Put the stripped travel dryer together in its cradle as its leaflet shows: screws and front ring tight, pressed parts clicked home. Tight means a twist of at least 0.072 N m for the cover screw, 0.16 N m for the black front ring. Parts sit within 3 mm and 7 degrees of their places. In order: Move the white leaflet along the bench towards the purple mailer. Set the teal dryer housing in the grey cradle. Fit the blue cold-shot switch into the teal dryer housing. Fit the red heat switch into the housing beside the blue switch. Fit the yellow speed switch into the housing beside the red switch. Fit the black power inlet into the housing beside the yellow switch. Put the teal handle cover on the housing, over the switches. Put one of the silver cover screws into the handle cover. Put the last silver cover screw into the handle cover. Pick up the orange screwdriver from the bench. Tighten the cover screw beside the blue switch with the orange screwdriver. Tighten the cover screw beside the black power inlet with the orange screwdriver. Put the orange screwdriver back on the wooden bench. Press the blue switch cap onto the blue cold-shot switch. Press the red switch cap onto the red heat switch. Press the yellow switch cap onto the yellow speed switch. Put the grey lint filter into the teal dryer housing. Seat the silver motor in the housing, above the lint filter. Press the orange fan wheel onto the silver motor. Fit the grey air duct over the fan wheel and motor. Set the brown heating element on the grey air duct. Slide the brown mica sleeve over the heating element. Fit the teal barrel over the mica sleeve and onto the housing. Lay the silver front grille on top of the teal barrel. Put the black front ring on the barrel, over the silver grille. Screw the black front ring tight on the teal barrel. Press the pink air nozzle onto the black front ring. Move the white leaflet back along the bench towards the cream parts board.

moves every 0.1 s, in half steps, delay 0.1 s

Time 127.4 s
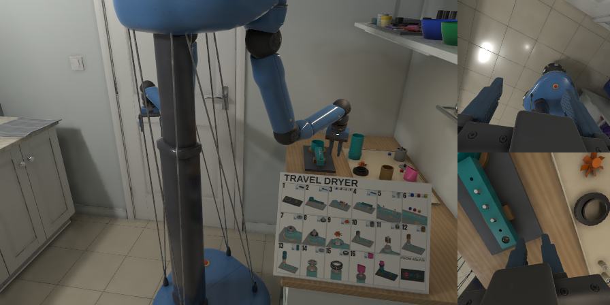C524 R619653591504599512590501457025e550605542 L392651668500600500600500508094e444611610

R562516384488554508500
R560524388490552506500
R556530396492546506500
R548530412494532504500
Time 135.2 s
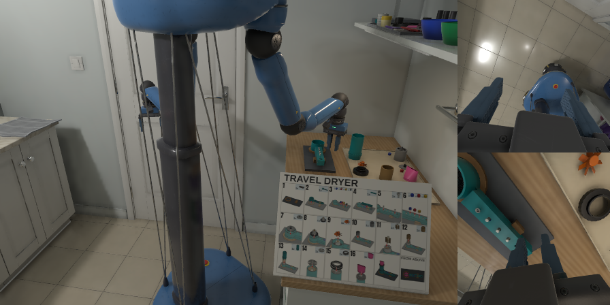C524 R620651597500600501576501436025e557601549 L392651667500600500600500508094e444611610

R542510376498544500500
R542516376498542500500
R540520376500542500500
R540526378500538500500
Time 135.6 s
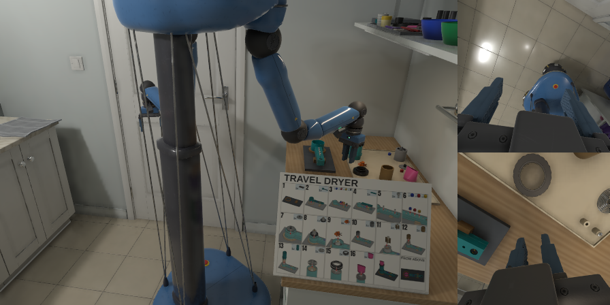C524 R629655570500600501551501414025e557604538 L392651668500600500600500508094e444611610

R540530384498532500500
R536532398498526500500
R528528416498518498500
R520526440498510498500
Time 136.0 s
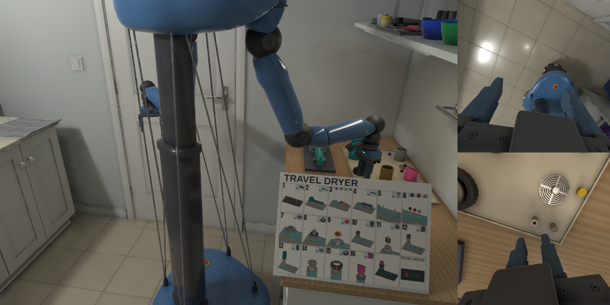C524 R637661547500600501533501406025e559604530 L392651667500600500600500508094e444611610

R512522464498506500500
R506512484
R502502496
R500498500500500498500
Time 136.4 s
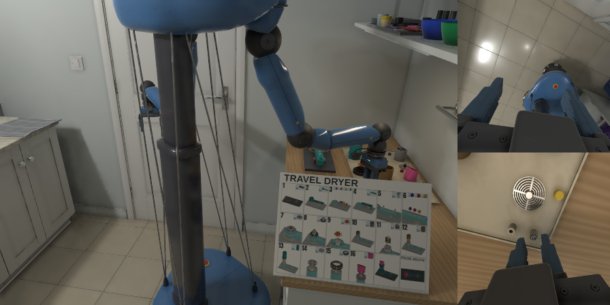C524 R639664542499600500530500405025e560603529 L392651668500600500600500508094e444611610

hold
hold
R500512500
R500524500
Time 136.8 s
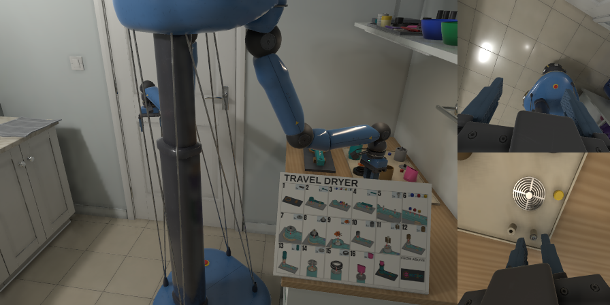C524 R639665542500600500530500405025e560603529 L392651668500600500600500508094e444611610

R500520500
R500512500
R500506500
hold
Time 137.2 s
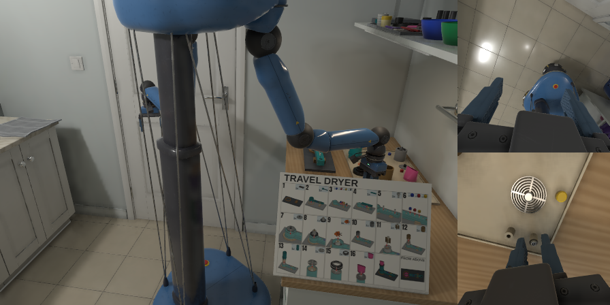C524 R639669542500600500530500405025e560603529 L392651668500600500600500508094e444611610

hold
R500500500500500500475
hold
hold
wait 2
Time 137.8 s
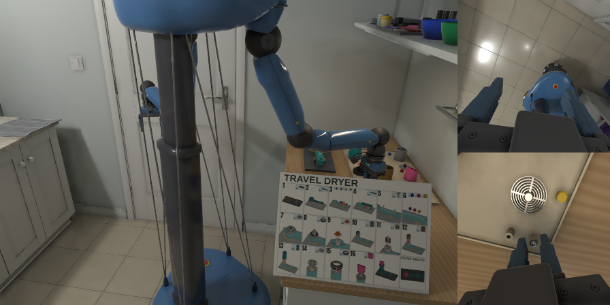C524 R639669542500600500530500405009e560603529 L392651668500600500600500508094e444611610

hold
hold
hold
R498478502
R496456504
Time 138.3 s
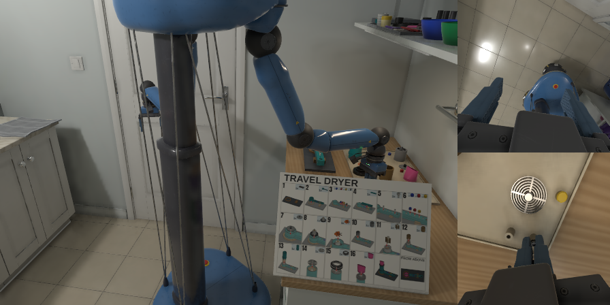C524 R639667542500600500530500405008e560603529 L392651668500600500600500508094e444611610

R490448520500502500500
R478452540500506502500
R462460568500512502500
R450466594500518500500
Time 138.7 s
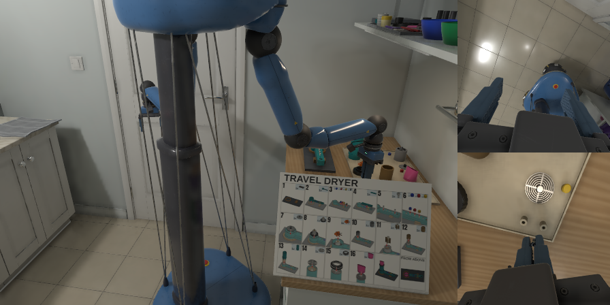C524 R635657549500600500527500404008e558604530 L392651667500600500600500508094e444611610

R444474610500524500500
R440480616502528500500
R440486616502530500500
R440492614502532502500
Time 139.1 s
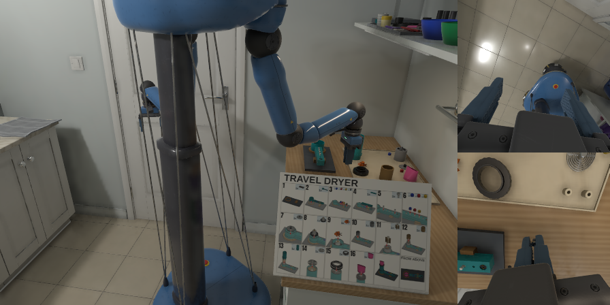C524 R621652576501600500505500400008e551606538 L392651668500600500600500508094e444611610

R440500614502530502500
R444508610500524500500
R452516592500518500500
R462520572502512500500
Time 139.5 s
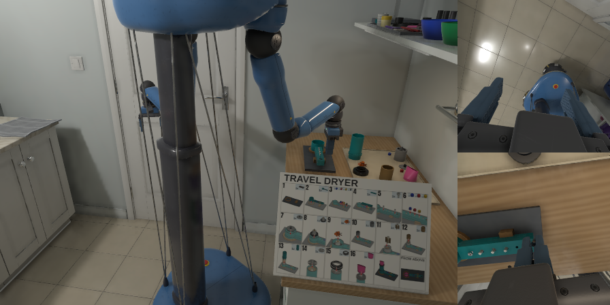C524 R608653599501600499487499401008e549604547 L392651668500600500600500508094e444611610

R478522544502506500500
R492522518
R498516504
hold
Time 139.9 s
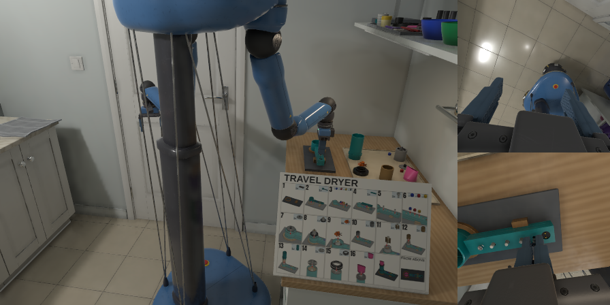C524 R605657605501600500484500401008e549604549 L392652668500600500600500508094e444611610

hold
hold
R500502500
R500506498
R500506498
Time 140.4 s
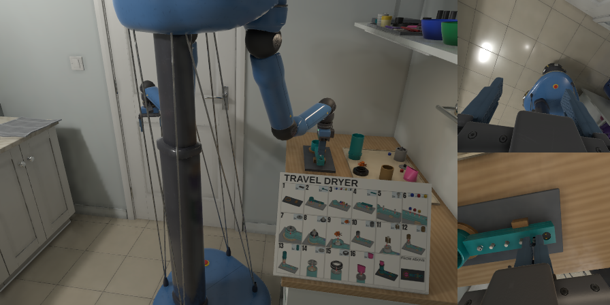C524 R605658605501600500484500401008e549604549 L392651668500600500600500508094e444611610

R500504500
R500504500
R500504500
R498504500
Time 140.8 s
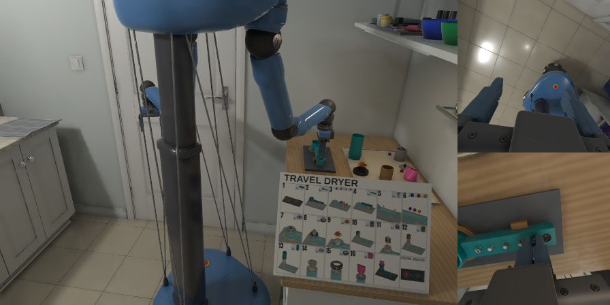C524 R605659605501600500484500401008e549604549 L392651668500600500600500508094e444611610

R498504500
R500504500
hold
hold
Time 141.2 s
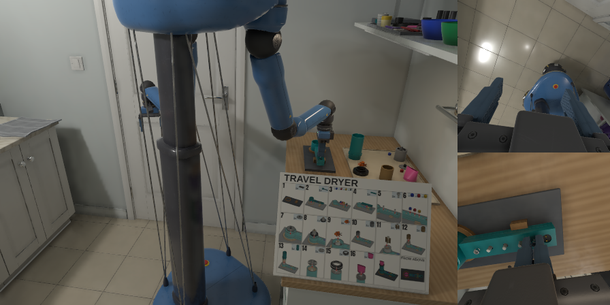C524 R605660605501600500484500401008e549604549 L392651668500600500600500508094e444611610

hold
R500504500
R500506500500502500510
R500504500500502500508
hold
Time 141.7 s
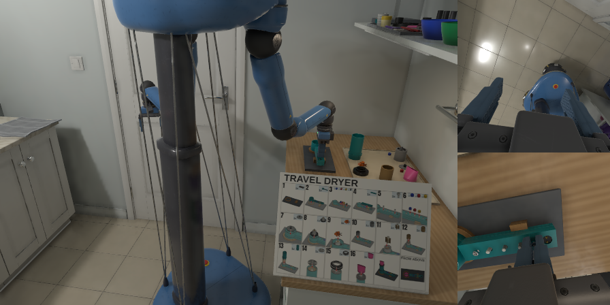C524 R605661605500600500483500401008e549604549 L392651668500600500600500508094e444611610

hold
hold
hold
hold
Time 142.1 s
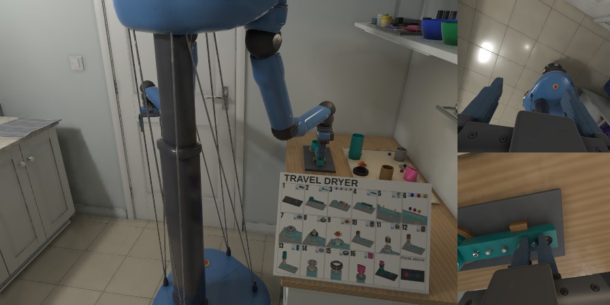C524 R605661605500600500483500401016e549604549 L392651668500600500600500508094e444611610

hold
R500480498
R502460492
R508460470500504500500
R516468444500508500500
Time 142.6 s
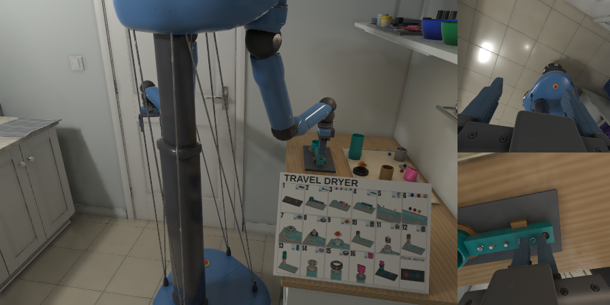C524 R606655603501600500482500402016e548604547 L392652668500600500600500508094e444611610

R526476414500516500500
R532482392500524498532
R536484380498528498500
R538486376498534498500
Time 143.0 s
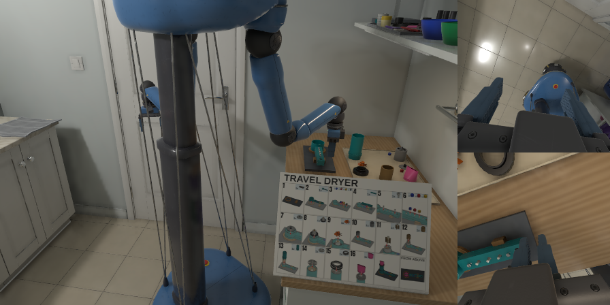C524 R613650580502600500466501406016e546607538 L392651668500600500600500508094e444611610

R538488374498538498500
R536490374496542498500
R538492374496544496500
R538494374496546496500
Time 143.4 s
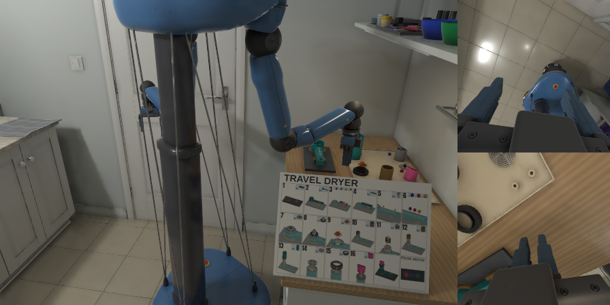C524 R621648553503600498439501421027e545608530 L392651668500600500600500508094e444611610

R538496372496548498500
R538498372496548498500
R538500372494548498500
R538500372494548498500
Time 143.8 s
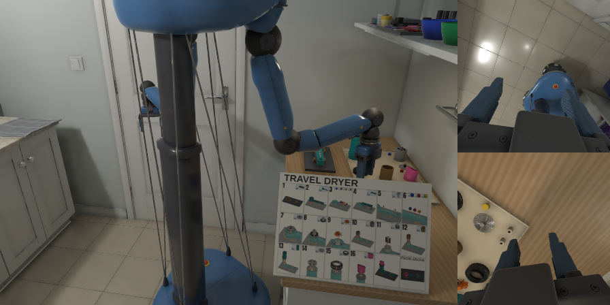C524 R628647528503600496417500444048e548608526 L392651668500600500600500508094e444611610

R538502372494548498500
R538506374496546498500
R538508372496542498500
R538510372494538498500
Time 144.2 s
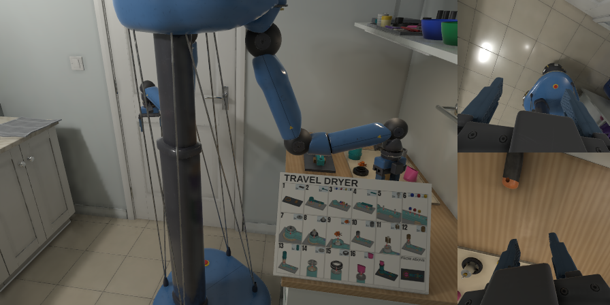C524 R637649496501600492402500480048e559604516 L392651668500600500600500508094e444611610

R538512374494536498500
R536512378496532500500
R532512392498524500500
R528510410498518498500
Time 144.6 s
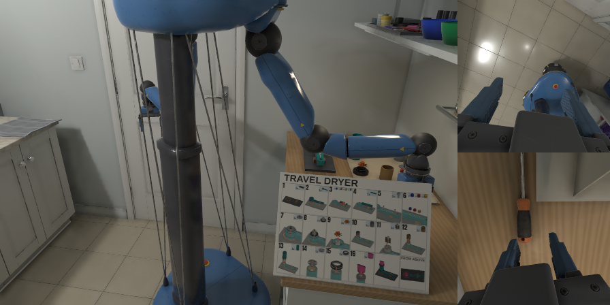C524 R644652470499599489400499504048e570596505 L392651668500600500600500508094e444611610

R520508434496512498500
R514504458
R508500480498502500500
hold
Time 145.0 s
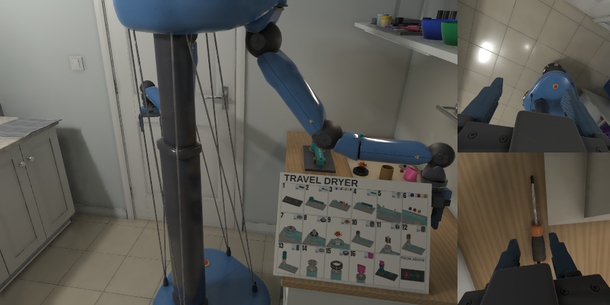C524 R647653460498599488400500509048e575591499 L392651667500600500600500508094e444611610

hold
hold
R500506500 L500504500
R500518498e500518500 L500518500e500518500
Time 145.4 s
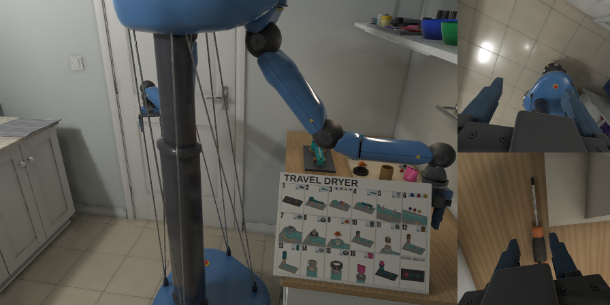C524 R648654460499599488400500510048e575591499 L392652668500600500600500508094e444611610

R500532500e500536500 L500532500e500536500
R500538500e500544500 L500540500e500544500
R502536500e500538500 L500536500e500540500
R500526500e500528500 L500526500e500528500
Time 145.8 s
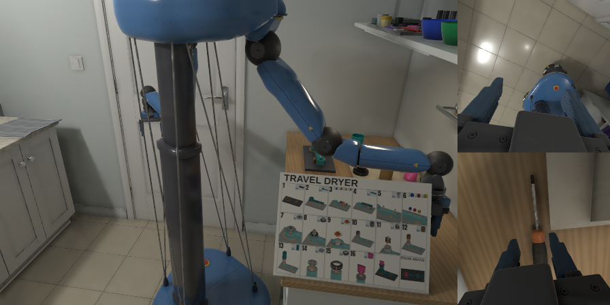C524 R648662460499599488400500510048e575599499 L392660668500600500600500508094e444619610

hold
R500500500
hold
hold
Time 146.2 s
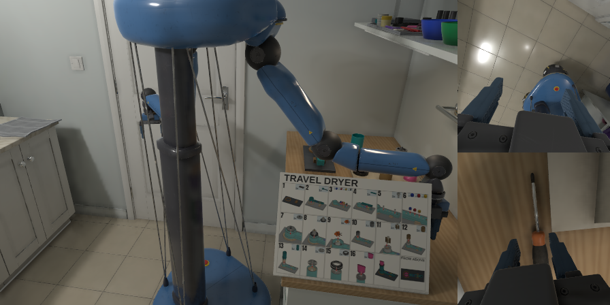C524 R648663460499599488400500510048e576601499 L392661668500600500600500508094e444621610

R494510504500508500500
R488522508500516500500
R490534506500512500500
R496540502
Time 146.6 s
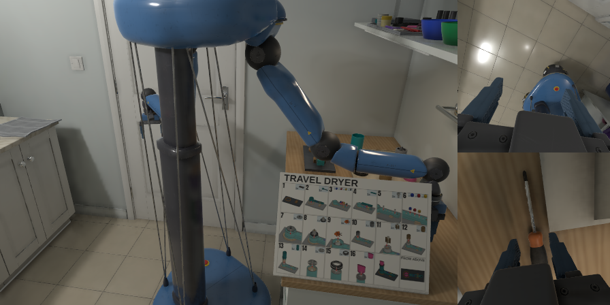C524 R646667461498599488401500517048e575602500 L392661668500600500600500508094e444621610

R498536500
R500526500
R502516500
R500508500500500500460
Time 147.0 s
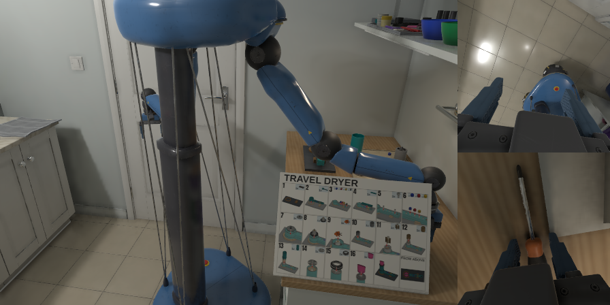C524 R646674461497599488402500517048e575601500 L392661668500600500600500508094e444621610

R500502500500500500460
R500500500500500498460
R500500500500500498460
R500500500500500500470
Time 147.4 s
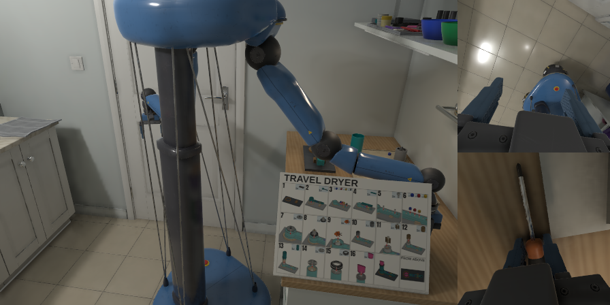C524 R646674461498599488402500517027e575601500 L392661668500600500600500508094e444621610

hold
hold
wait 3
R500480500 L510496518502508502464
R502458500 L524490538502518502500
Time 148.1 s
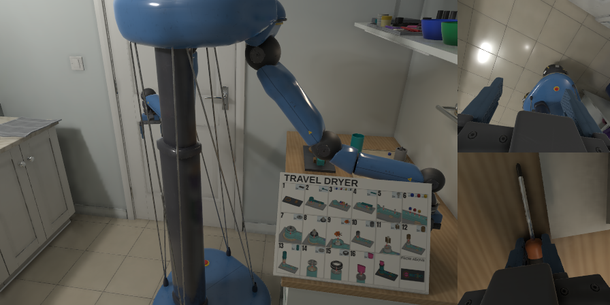C524 R646674461498599488402500517026e575601500 L393661668500600500600500508094e444621610

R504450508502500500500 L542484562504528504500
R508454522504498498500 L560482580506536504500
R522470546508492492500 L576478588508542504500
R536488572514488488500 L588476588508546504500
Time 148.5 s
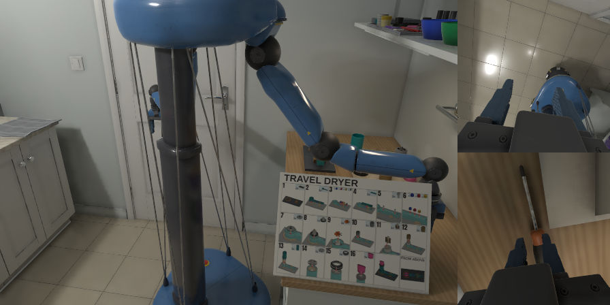C524 R648663464500599490401502516023e574603502 L403658683497600504599503484058e444620615

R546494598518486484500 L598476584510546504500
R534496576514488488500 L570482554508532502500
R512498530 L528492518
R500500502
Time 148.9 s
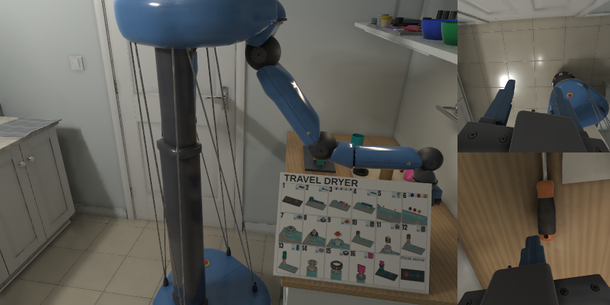C524 R655662480509600500401509508000e574604506 L420654697496599510591508459058e445620619

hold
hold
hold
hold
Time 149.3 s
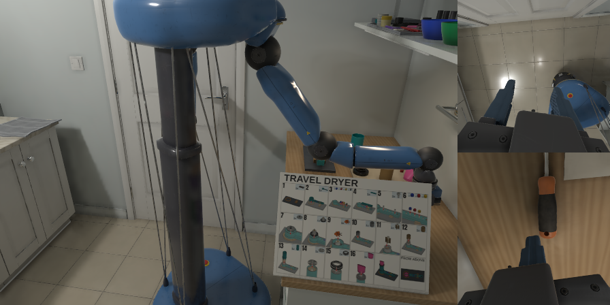C524 R655662480510600501401510508000e574604506 L420653697497599511591507458058e445620618

R494496486498502502540
R484492468494504504540
R474490448490508508540
R468492434488512512540
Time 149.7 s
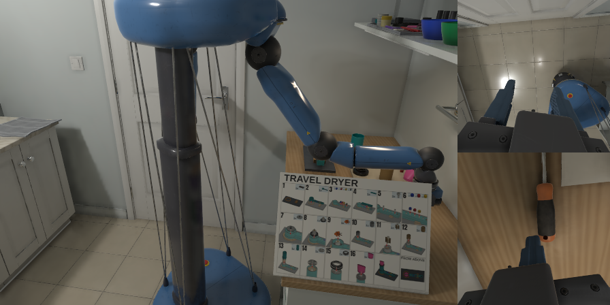C524 R653661476507600497401507510002e573603504 L420653697497599511591507458058e445620619

R470498436488512512539
R476506446488508510500
R484510464492504506500
R490510480496502504500
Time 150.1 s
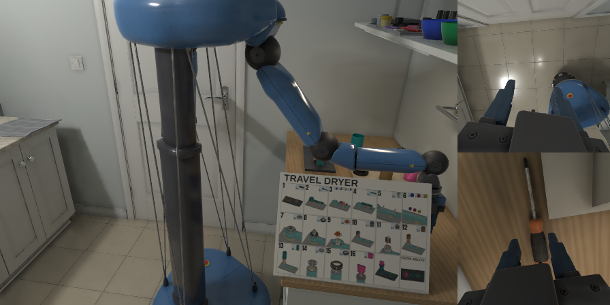C524 R647661464499599490401501516048e574602501 L420653697497599511591507458058e445620618

R494506492
hold
R500500500
hold
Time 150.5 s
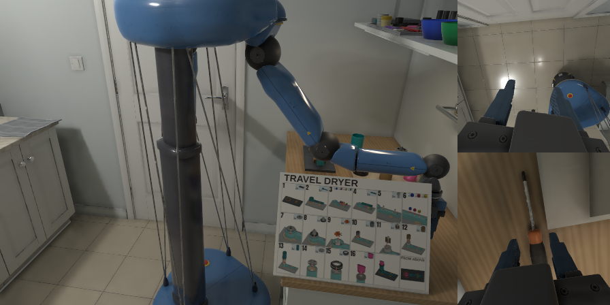C524 R646663461498599488401500517048e574602500 L420653697497599511591507458058e445620618

R500502500
R500510500500502498500
R498522498
R498532498
R500538500
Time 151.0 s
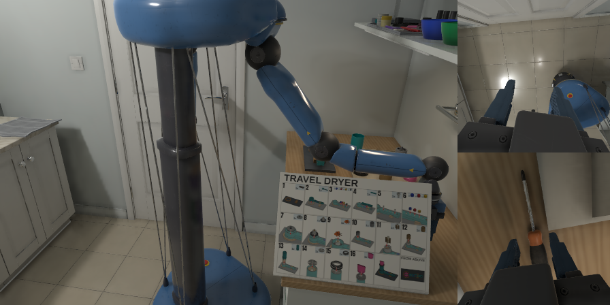C524 R646666461498599488402500518048e574602500 L420653697497599511591507458058e445620619

R500536500
R500526500
R500516500
R500508500500500500460
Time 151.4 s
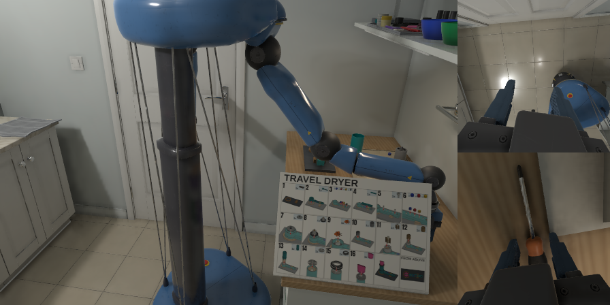C524 R646673461498599488402500518048e575601500 L420653697497599511591507458058e445620618

R500502500502500500460
R500500500500500500460
hold
R500498500500500500460
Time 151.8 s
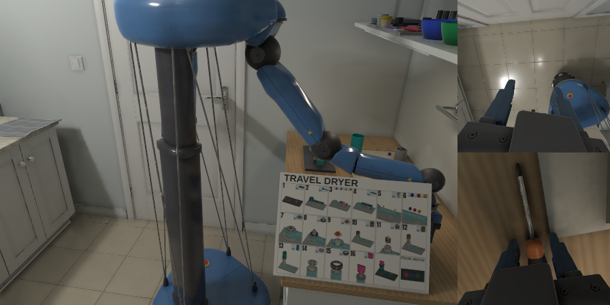C524 R646674461498599488402500518040e575601500 L420653697497599511591507458058e445620618

R500498500500500500468
hold
hold
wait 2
R500494500
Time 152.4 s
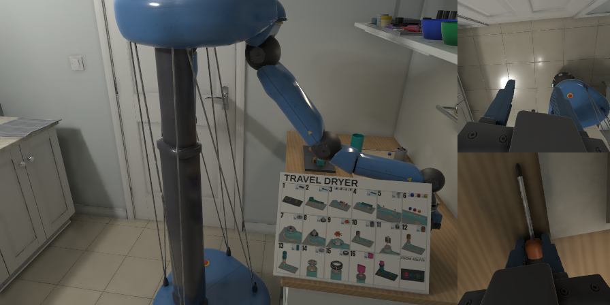C524 R646674461498599488402500518026e575601500 L420653697497599511591507458058e445620618

R500486500
R500476500
R500468500
R498462500
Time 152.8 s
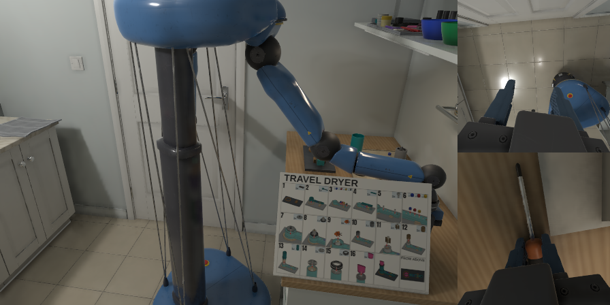C524 R646669461498599488402500518026e574602500 L420653697497599511591508458058e445620618

R498464500
R500472500
R500482500
R500490500
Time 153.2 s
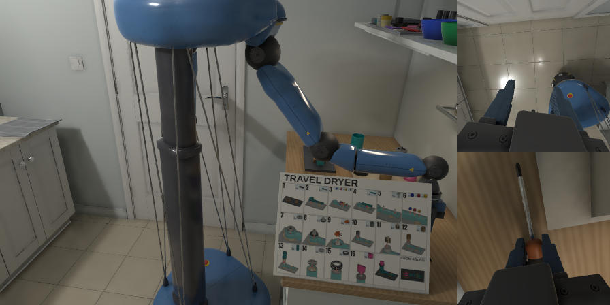C524 R646663461498599488402500518026e574602500 L420653697497599511591507458058e445620618

hold
hold
R510500518504498496500 L518496512502508500500
R522498540508494492500 L540490524502516502500
